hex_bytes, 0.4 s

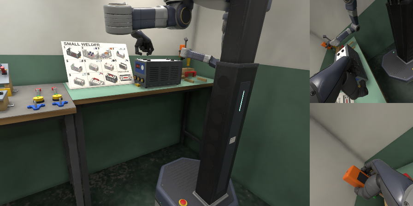R 254 57 1594, -41 6 91, 91 -1 41, 36, tips 14 18 124, 21 69 126, 4 69 125, -13 69 121, -28 68 109. L -57 73 973, 0 100 0, -83 0 -55, 16, tips 17 -25 106, 17 -69 107, 7 -43 74, -10 -41 66, -21 -39 60. Base. Camera 1104, 2 34 94, 100 -5 0

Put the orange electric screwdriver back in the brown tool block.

7B58057FC800800800C78800800800800800800800800800800800800800800800800800800800800800D51800800800800800800800800800800800800800800800800800800
